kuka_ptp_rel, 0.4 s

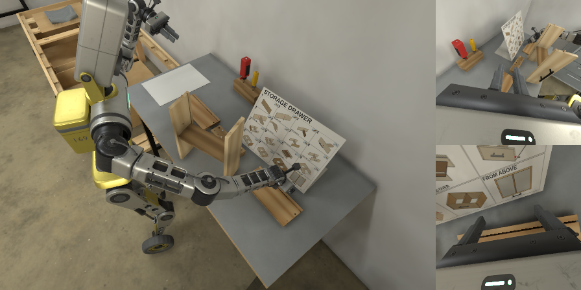R joints 70 33 -90 44 94 -39 -14, 664 -300 35, 49 18 -86, 35 -94 0, 105. L joints 5 57 52 121 111 -95 -16, 341 348 411, 62 -64 -46, -72 -69 0, 20. Torso joints 448. Base. Camera 239 -709 1001, 17 57 -80, 96 -28 0

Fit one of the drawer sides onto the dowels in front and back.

R: PTP_REL {A1 -1.36, A2 3.35, A3 -0.20, A4 4.17, A5 -0.82, A6 -0.02, A7 1.18}
L: PTP_REL {A1 0.00, A2 0.00, A3 0.04, A4 0.05, A5 0.02, A6 -0.01, A7 0.04}
